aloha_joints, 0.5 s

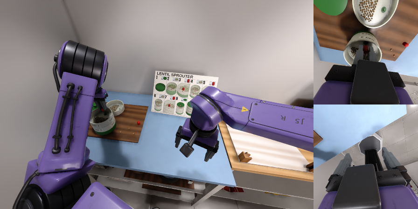R joints 125 18 80 109 92 98 -124, 358 23 239, 0 0 -100, 0 -100 0, 94. L joints 137 9 -50 91 51 -67 -23, 421 574 147, 0 0 -100, 40 -92 0, 18. Torso joints 707. Base. Camera 124 40 630, 66 35 -67, 47 -88 0
[2.386, 0.159, -0.879, 1.591, 0.892, -1.169, -0.394, 0.19, 2.179, 0.312, 1.395, 1.899, 1.608, 1.709, -2.171, 1.00, 0.707, 0.000, 0.000, 0.000]

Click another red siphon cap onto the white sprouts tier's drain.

[2.355, 0.179, -0.857, 1.596, 0.892, -1.117, -0.421, 0.00, 2.179, 0.313, 1.395, 1.900, 1.608, 1.709, -2.171, 1.00, 0.707, 0.000, 0.000, 0.000]
